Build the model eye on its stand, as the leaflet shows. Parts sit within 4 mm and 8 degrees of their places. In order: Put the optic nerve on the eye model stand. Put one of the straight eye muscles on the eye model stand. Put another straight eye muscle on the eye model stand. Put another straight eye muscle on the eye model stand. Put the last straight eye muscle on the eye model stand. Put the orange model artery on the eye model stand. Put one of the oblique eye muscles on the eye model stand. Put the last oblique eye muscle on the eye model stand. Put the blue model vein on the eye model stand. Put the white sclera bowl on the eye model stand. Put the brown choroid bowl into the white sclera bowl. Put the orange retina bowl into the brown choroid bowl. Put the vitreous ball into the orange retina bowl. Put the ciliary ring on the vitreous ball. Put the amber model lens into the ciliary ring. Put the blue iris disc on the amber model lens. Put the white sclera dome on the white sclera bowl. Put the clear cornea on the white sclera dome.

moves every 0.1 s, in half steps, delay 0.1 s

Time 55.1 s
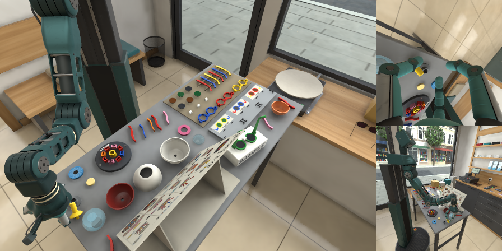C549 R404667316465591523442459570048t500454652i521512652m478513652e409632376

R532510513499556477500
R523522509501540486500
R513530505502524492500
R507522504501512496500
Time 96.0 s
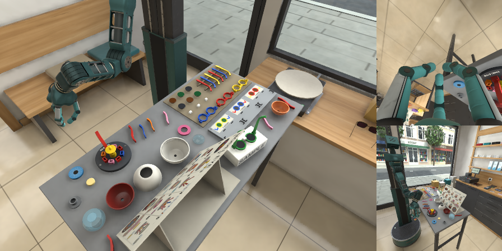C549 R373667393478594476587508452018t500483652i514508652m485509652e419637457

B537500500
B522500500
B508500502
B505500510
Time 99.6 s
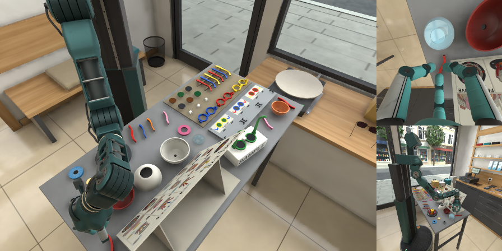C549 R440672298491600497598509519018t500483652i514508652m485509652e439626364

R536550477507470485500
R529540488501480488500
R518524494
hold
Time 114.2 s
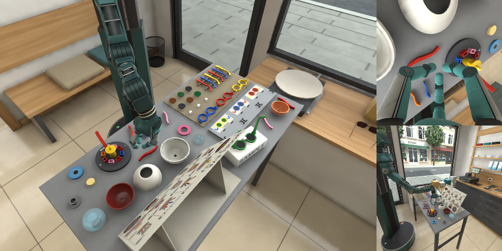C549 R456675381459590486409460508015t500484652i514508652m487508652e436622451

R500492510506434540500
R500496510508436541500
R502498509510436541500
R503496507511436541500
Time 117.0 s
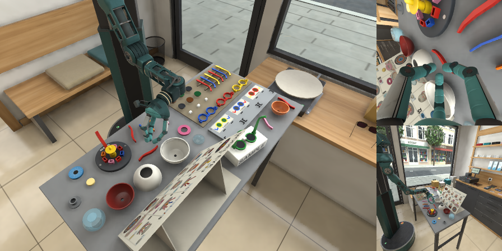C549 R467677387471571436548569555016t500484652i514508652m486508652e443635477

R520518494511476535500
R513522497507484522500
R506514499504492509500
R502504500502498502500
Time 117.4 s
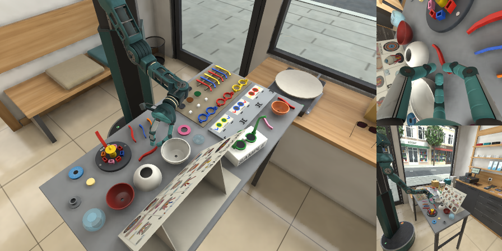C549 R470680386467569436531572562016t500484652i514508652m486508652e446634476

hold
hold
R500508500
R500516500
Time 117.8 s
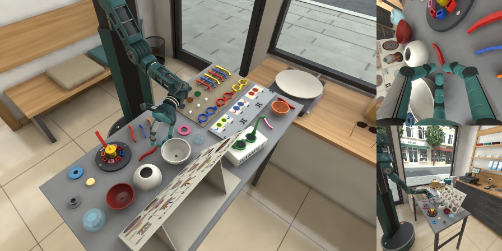C549 R470681386467570436531572562016t500484652i514508652m486508652e447633476

R500518498
R500518500
R500516500
R500514500
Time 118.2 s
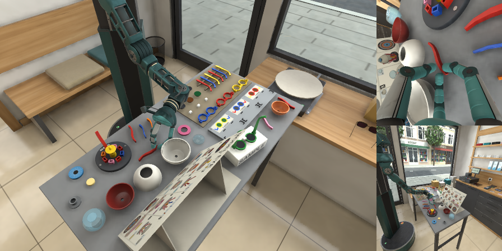C549 R470685386467570436531572562016t500484652i514508652m486508652e448632474

R500510500
R500508500
hold
Ri500500501
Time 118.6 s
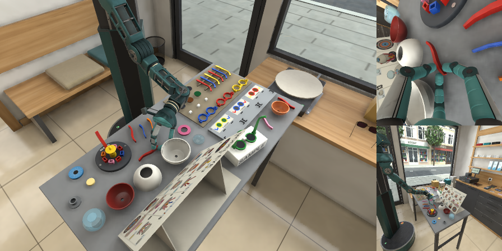C549 R470686386467569436531572562015t500484652i514508652m487508652e449631474

hold
Rm498501500
Rt500502500i499499501m501499501
Rt500505500i497498500m503498500
Ri496498500
Rt500505500i496498500m504498500
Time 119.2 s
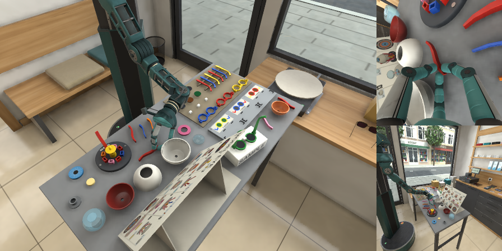C549 R470686386467570436531572562008t500488652i510506652m489506652e449631474

Rt500505500i496498500m503498500
Rt500505500i501501500m499501500
Rt500505500
Rt500502499i495497498m504498498
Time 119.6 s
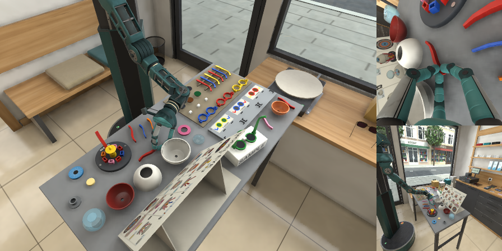C549 R470686386467569436531572562004t500493653i510506652m489506652e449631474

Rt500504497i490495496m509495496
Ri491495496m509495496
Rt500505497m509495496
R500492500t500505497i491495495m509495495
R498482500t500506497i490494494m510494494
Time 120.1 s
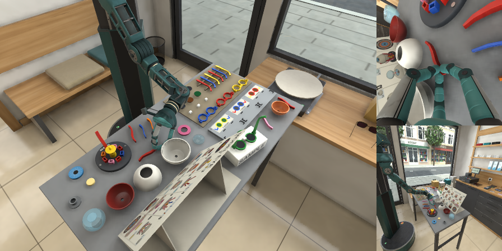C549 R470685386467570436531572562001t500494651i508505653m491505652e449632474

R500472500i488494493m512493493
R500466500
R500476500i488494493
Ri487494493
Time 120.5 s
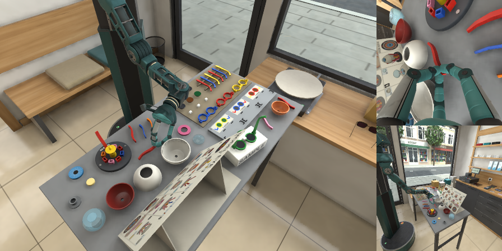C549 R470680386467570436531572562000t500495651i508505652m491505652e446634476

Rt500503498i487494492
Ri487494493m511494494
R500498500498502498500i487494492m511494494
R496490501494512489500i487494492
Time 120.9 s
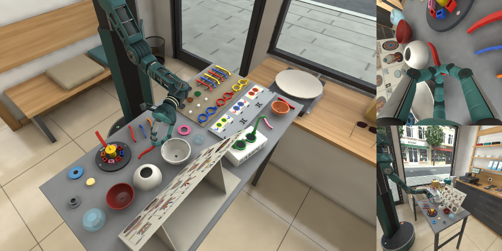C549 R469680386467570436534572561000t500495650i508505652m491505652e446634476

R493484503488526479500i487495492m512494493
R491478502482540468500i487495493m512494494
R491476502476548458500i487495493m512494494
R494476501471552455500i487495493m512494494
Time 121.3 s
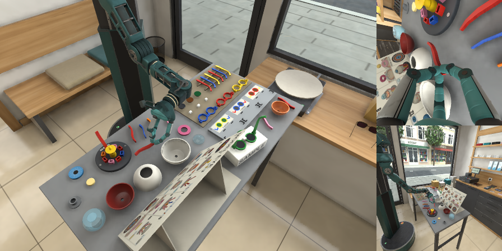C549 R468675387467569436567565535000t500495650i508505652m491505653e450630473

R497478497469554454500t500502499i486495492m512495493
R499480494467554454500i486495492m512495493
R501482488463554453500i486495492m512495493
R497482485461552455500i486495492m512495493
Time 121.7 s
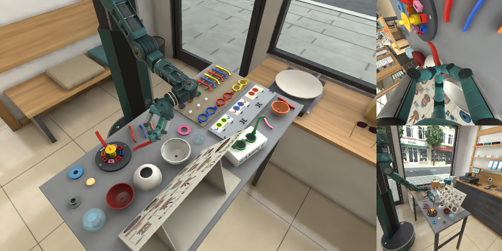C549 R467671385464565433589544495000t500495650i508505652m491505652e457621465

R493482486458552456500i486495492m512495493
R490482490458552458500i486496492m512495493
R487480493456552458500i486496492m512495493
R485482495456552460500i486496492m512495493
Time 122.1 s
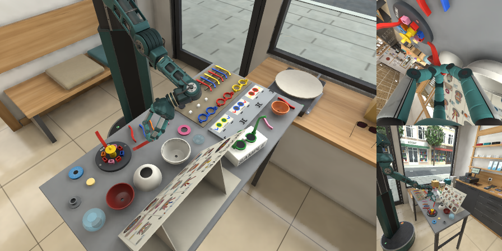C549 R465667383455554429585501447000t500495650i508505652m491505652e462611458

R484486497456552460500t499501500i485496492m512495493
R484486499456552460500i485496492m512495493
R483486502455554462500i485496492m512495493
R482484506457556464500i485496492m512495493
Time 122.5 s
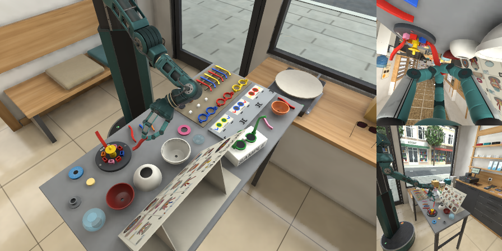C549 R461664383441545433553459426000t500495651i508505652m491505652e461608454

R480482508458560466500i485496491m512495493
R476482509462562469500t499501499i485496491m512495493
R474480507461562471500t499501499i485496491m513495493
R472480506463564474500i485496492m513495493
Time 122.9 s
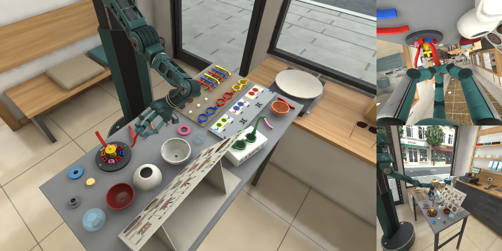C549 R455660386424544451506430429000t500495651i508505652m491505652e459606451

R474480507465566474500i485496492m513495493
R474480505465566474500i485496492m513495493
R473482502467568474500i485496492m513495493
R473484500468570477500i485496492m513495493
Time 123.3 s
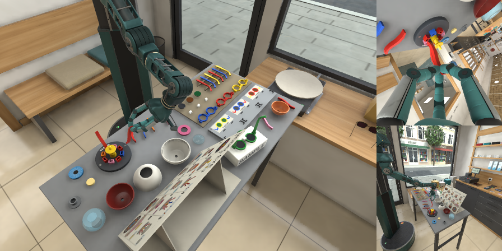C549 R450656387416549476466419452000t500495651i508505652m491505652e455604446

R476484497470570477500i485496492m513495493
R477484495472570478500i485496492m513495493
R477486493472570480500i485496492m513495493
R477488493474572480500i485496492m513495493
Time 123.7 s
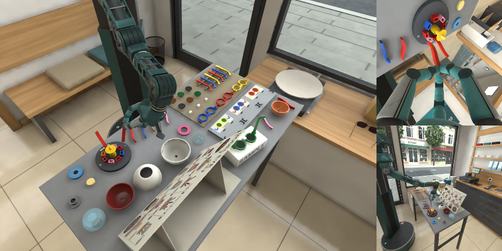C549 R445653387423563512437422502000t500495651i508505652m491505652e448601440

R477490493476572480500i485496492m513495493
R480492489480566481500i485496492m513495493
R482500490483558484500i485496492m513495493
R487512493486544489500i485496492m513495493
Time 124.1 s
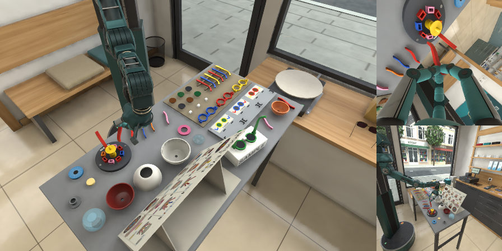C549 R442652386441574532437433539000t500495651i508505652m491505652e440601435

R491522496491528492500i485496492m513495493
R497518497497514497500i485496492m513495493
Ri485496492m513495493
Ri485496492m513495493
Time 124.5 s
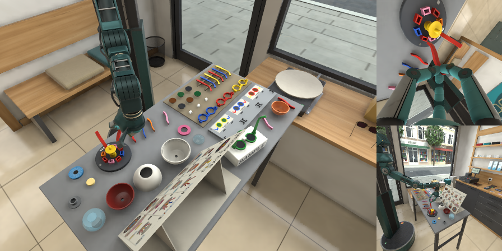C549 R441656385448577537441437550000t500495651i508505652m491505652e438601435

Ri485496492m513495492
R500502502i485496492m513495492
R499512504i485496492m513495493
R497522503i485496492m513495493
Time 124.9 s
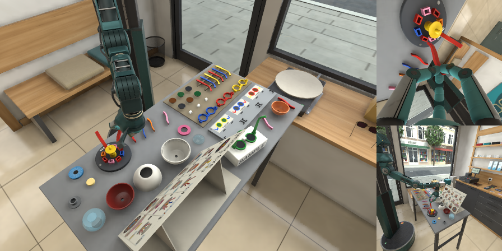C549 R441657386448577537441437550000t500495651i508505652m491505652e438602435

R497524503i485496492m513495493
R500522502i485496492m514495493
R500518500i485496492m514495493
R500512498i485496492m514495492
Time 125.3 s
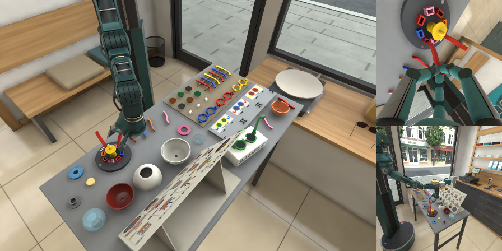C549 R440662386448577537441436550000t500495651i508505652m491505652e437603436

R500510498i485496492m514495492
R500510500i485496492m514495492
R500512500i485496492m514495492
R500512500i485496492m514495492
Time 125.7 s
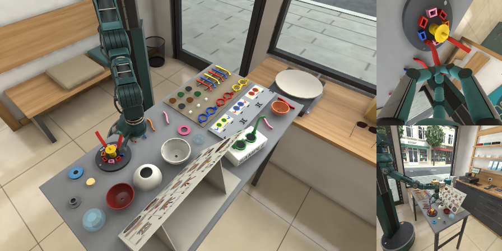C549 R440664386448577537441436550000t500495651i508505652m491505652e437602435

R500510500i485496492m514495492
R500508500i485496492m514495492
R500506502i485496492m514495492
R500502500i485496492m514495492
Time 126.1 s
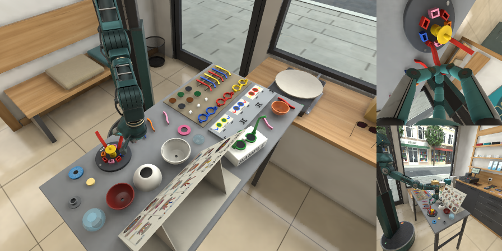C549 R440666386448577537441436550000t500495651i508505652m491505652e438602435

Ri485496492m514495492
Ri485496492m514495492
Ri489497494m511496494
Rt500501500i496499498m504499498
Rt500499500i501500500m499500500
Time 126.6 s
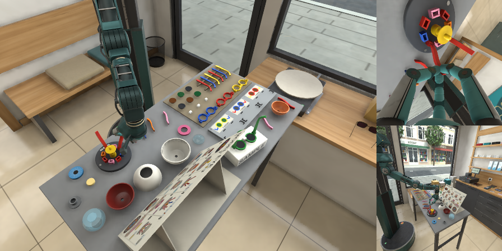C549 R440666386448577537441437550001t500495651i509505652m491505652e438602435

Rt500498500
Rt500497500i501501500m499501500
Rt500497500i502501499m498501499
Rt500493501i505503500m495503500
Rt500493501i505503500m495503500
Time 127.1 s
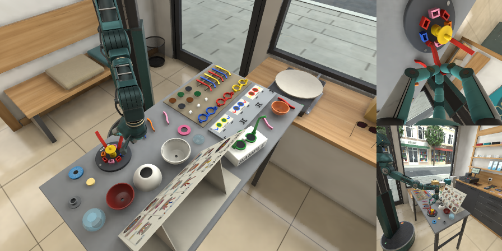C549 R440666386448577537441436550008t500490651i512507652m488507652e438602435

Rt500494501m497502500
Rt500496501i501501500
hold
hold
R502490502t500497500i502501500m498501500
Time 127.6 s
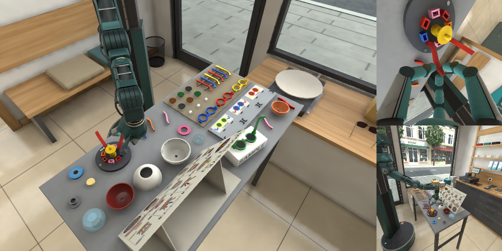C549 R440666386448577537441437550018t500483652i515509652m485509652e438602435

R505476505
R512462511500492500500
R517456514500482502500
R525472516500460508500
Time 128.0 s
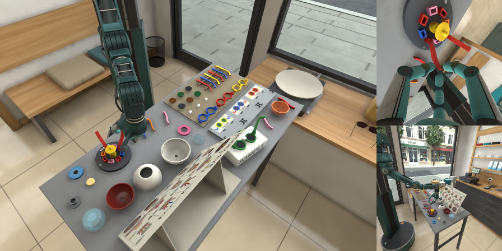C549 R443659388446577533438437547022t500481652i517510652m483510652e439606438

R534490513501440513500
R538502512503428515500
R539506508503426515500
R538508506503426515500
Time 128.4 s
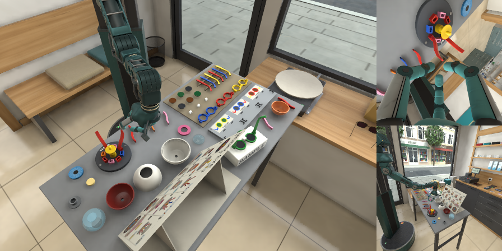C549 R450658389429571502430430512022t500481652i517510652m483510652e446613447

R536506506503428515500
R536508506504428517500
R538508506504428517500
R538508506505428515500
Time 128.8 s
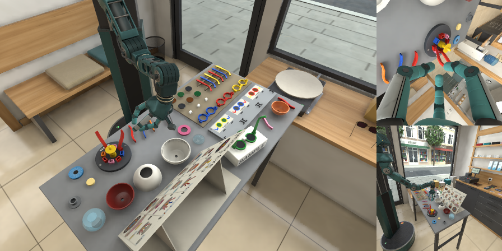C549 R458659389430563465443422475022t500481652i517510652m483510652e449621457

R536508504505428515500
R534510503504428517500
R534510503504428519500
R536508504504428519500
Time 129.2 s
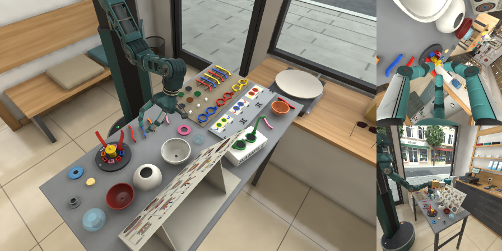C549 R466661389451557434474418449022t500481652i517510652m483510652e447629466

R536506504504428519500
R536506506504428519500
R536508506504428521500
R536506506505428524500
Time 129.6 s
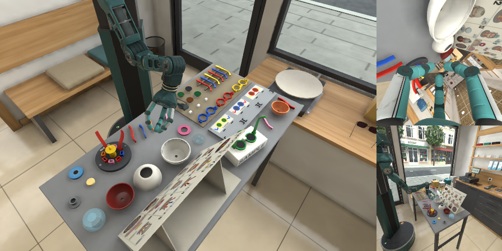C549 R474662390479554419510418443022t500481652i517510652m483510652e443634474

R536506506505430524500
R532506505504438519500
R528506502502446517500
R520504502503456515500
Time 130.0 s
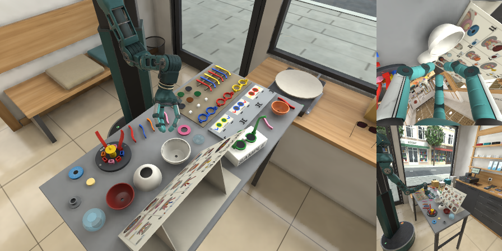C549 R483664391514556418552426458022t500481652i517510652m483510652e440637476

R516502501501466513500
R508502500501482506500
hold
R500500500
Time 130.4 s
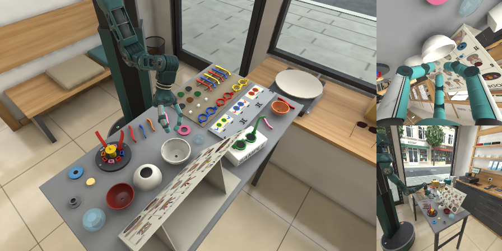C549 R485664391523558422562429466022t500481652i517510652m483510652e439637477

hold
hold
B502500506
B505500517
B509500530
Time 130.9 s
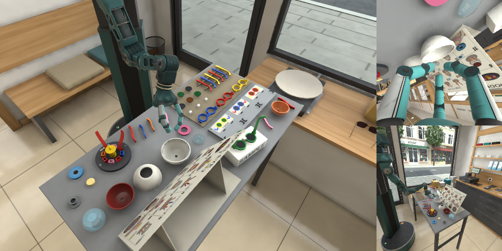C549 R489664393526558422563429468022t500481652i517510652m483510652e440637476

R504502499 B513500541
B516501551
B519501561
R502500501 B521501567
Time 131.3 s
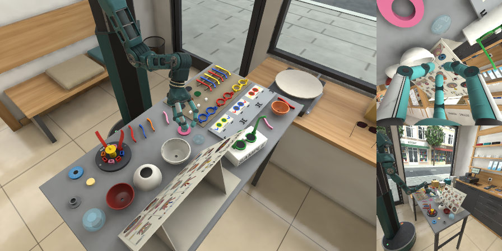C549 R511664400538558428567429478022t500481652i517510652m483510652e448637475

R501500503500498500500 B523502572
B524502577
R500500500 B524502578
B524502578
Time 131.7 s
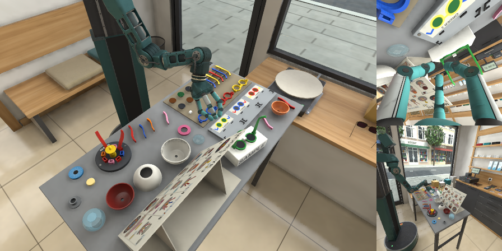C549 R539664416554558439570429495022t500481652i517510652m483510652e461637475

B524502576
B523502572
B521502566
B519501559
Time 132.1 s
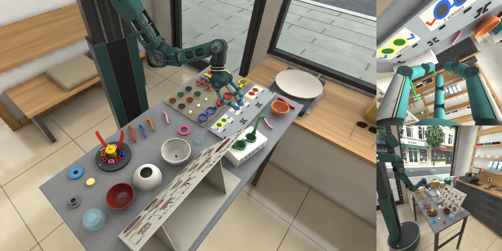C549 R559664435564558450570429508022t500481652i517510652m483510652e473637478

B516501549
B512501540
R499498498 B509501530
B505501518
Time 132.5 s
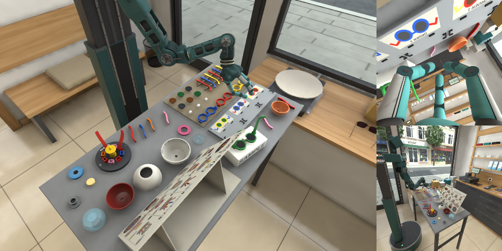C549 R571664449570558459568429517022t500481652i517510652m483510652e479637480

R498500497500502500500 B504501506
B510501500
B524500499
B538500498
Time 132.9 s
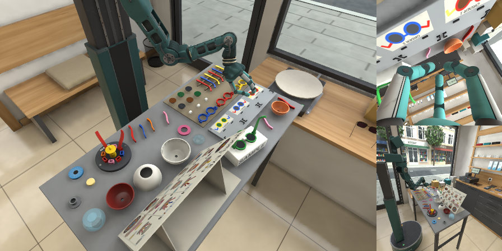C549 R575663446571557458568429517022t500481652i517510652m483510652e483637477

B550500497
B557500498
B560500497
B558500498
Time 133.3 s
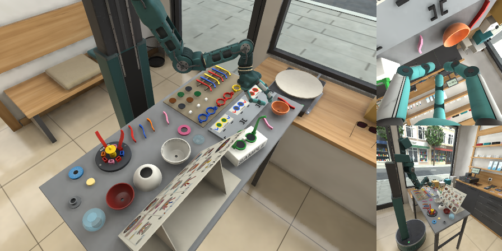C549 R595665428570558459569429517022t500481652i517510652m483510652e500637462

B551500498
B541500499
B528500499
B514500499
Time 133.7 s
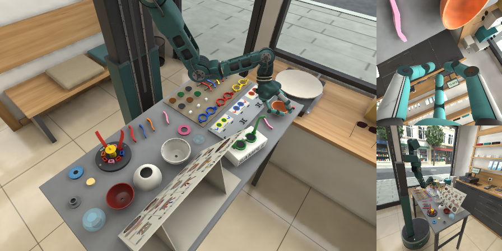C549 R606665418570558459569429517022t500481652i517510652m483510652e514637449

hold
hold
hold
R500500500
